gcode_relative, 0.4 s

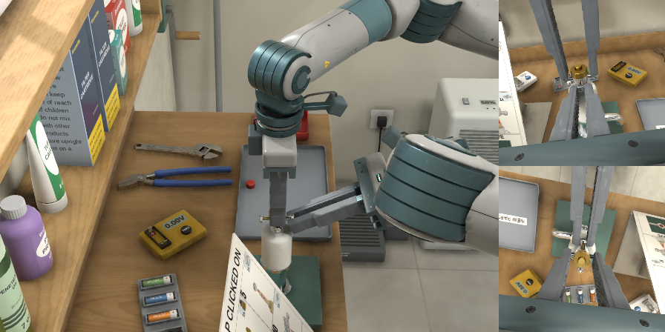R 676 61 1044, 0 -1 -100, -19 98 0, 34. L 645 53 1018, 88 21 -42, 24 -97 0, 10. Base. Camera 554 853 1775, 16 -76 -62, -98 -20 -1

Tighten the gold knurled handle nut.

T1 G91 G1 X-0.6 Y-0.3 Z0.1 A0.0 B0.1 C43.3 S33.7
T2 G91 G1 X0.0 Y0.0 Z0.0 A0.0 B0.0 C0.0 S0.3
